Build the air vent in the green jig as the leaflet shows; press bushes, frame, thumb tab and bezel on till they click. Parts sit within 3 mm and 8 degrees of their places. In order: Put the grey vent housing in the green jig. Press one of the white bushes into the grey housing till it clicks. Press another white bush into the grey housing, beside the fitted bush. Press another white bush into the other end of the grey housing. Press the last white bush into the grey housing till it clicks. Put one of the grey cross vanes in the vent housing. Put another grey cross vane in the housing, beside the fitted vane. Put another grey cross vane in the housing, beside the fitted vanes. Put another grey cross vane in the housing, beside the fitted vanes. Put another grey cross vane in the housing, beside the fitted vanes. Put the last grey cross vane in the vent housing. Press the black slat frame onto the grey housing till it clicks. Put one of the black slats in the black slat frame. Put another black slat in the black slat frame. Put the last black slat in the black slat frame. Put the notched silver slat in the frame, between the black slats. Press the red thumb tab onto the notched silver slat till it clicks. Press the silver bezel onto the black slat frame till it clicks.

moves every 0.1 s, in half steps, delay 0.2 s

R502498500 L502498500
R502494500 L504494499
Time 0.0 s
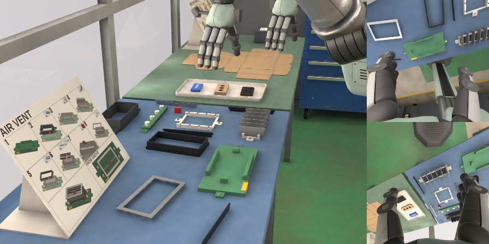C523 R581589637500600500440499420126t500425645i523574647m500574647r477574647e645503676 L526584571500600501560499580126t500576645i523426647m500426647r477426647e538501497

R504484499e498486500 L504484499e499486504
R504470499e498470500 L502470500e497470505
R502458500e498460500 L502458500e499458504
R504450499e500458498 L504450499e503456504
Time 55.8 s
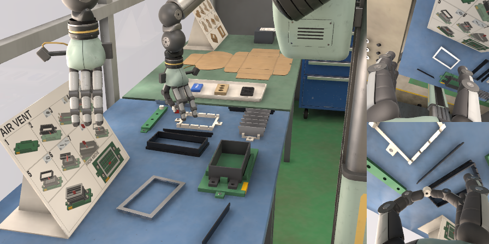C523 R491643625499600501561501420011t500483629i523579645m500512631r477578645e536536673 L450586485500600500494500600126t500576645i523426647m500426647r477426647e504486441

R542478407500484500500e458496458
R544480407500486498500e455498450
R544482405500486500500e449484439
R544484405500484500500e446478427
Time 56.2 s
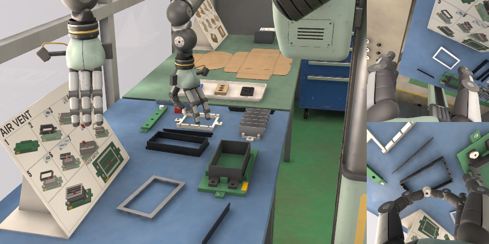C523 R500638604499600501569501428011t500483629i523577645m500512631r477577645e528535666 L450586485500600500494500600126t500576645i523426647m500426647r477426647e504486441

R542486407500484498500e452488424
R544490407500486498500e455494420
R546492405498486500500e455482403
R542494409500484500500e462484404
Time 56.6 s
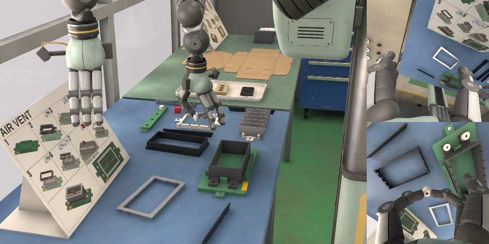C523 R508635582500600501577501436011t500483629i523577645m500512631r477577645e516532650 L450586485500600500494500600126t500576645i523426647m500426647r477426647e504486441

R542498409500484500500e471504400
R544504407500486500500e477514401
R542510407498486498500
R544522407498484498500
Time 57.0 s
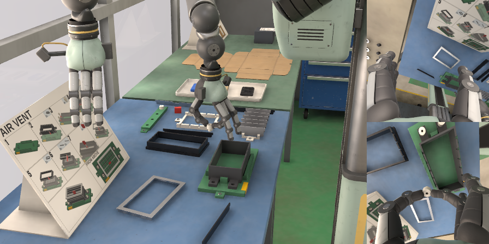C523 R517634561499600501584501446011t500483629i523577645m500512631r477577645e507531628 L450586485500600500494500600126t500576645i523426647m500426647r477426647e504487441

R541532412500486500500
R537546421500488500500
R529558435498490500500e514558430
R522562457498492502500e515554452
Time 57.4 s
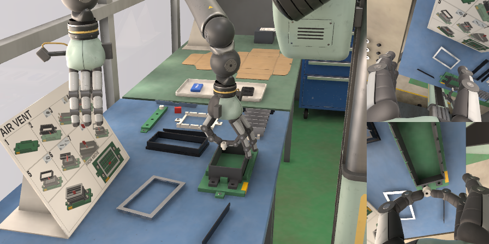C523 R525640540500600501589500455011t500483629i523577645m500512631r477577645e505537605 L450586485500600500494500600126t500576645i523426647m500426647r477426647e504486441

R515558476e514548470
R508546490498498500500
R504536497e510534498
R502522500e507524503
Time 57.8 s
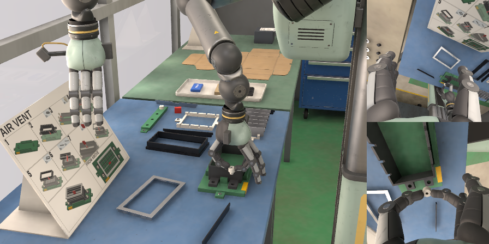C523 R529654531500600501591501460011t500483629i523577645m500512631r477577645e508548593 L450586485500600500494500600126t500576645i523426647m500426647r477426647e504486441

Re502510502
hold
hold
hold
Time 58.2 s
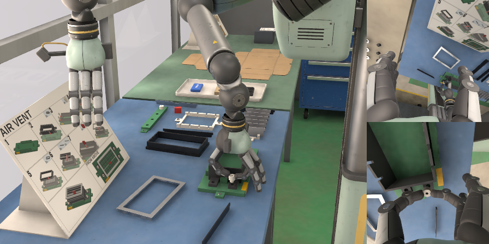C523 R529658531500600500592501460011t500483629i523577645m500512631r477577645e509553593 L450586485500600500494500600126t500576645i523426647m500426647r477426647e504486441

R504500501
R507502503500500502500
R506504501e504512499
R504506499t500519488m500470475e505520505
R502508502e508526507
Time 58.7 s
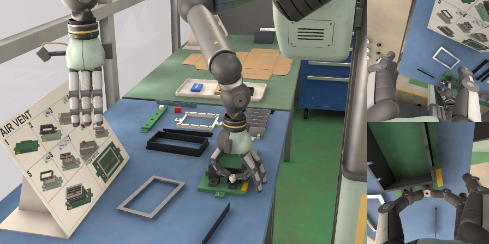C523 R530658531499600501592501460011t500483629i523577645m500512631r477577645e509553593 L450586485500600500494500600126t500576645i523426647m500426647r477426647e504486441

R503512504e508524507
R502510502
R500508502
hold
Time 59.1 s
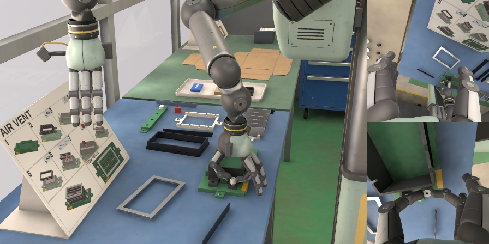C523 R530661531499600501592501460011t500483629i523577645m500512631r477577645e511558594 L450586485500600500494500600126t500576645i523426647m500426647r477426647e504486441

hold
R504504501
R504508501
R504510501
R504514501
R504518501
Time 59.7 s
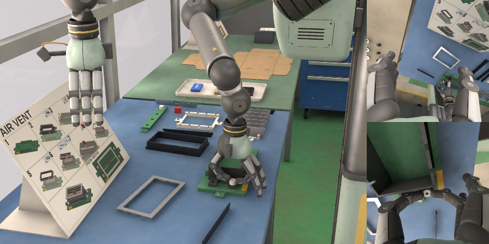C523 R530662531499600501592501460012t500483628i523577645m500513630r477577645e511559594 L450586485500600500494500600126t500576645i523426647m500426647r477426647e504486441

R504520501t500519487m500470477
R502518502
R502520502
hold
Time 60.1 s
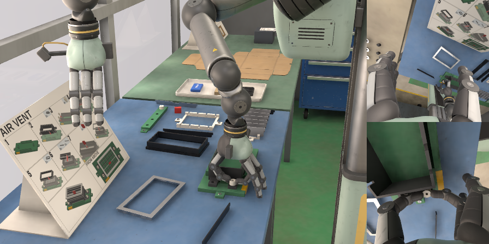C523 R530662531499600500592502460012t500482627i523577645m500512629r477577645e511559594 L450586485500600500494500600126t500576645i523426647m500426647r477426647e504486441

hold
R502512502t500520489m500471479
R502504502
R502500502
R502494502
R502492502
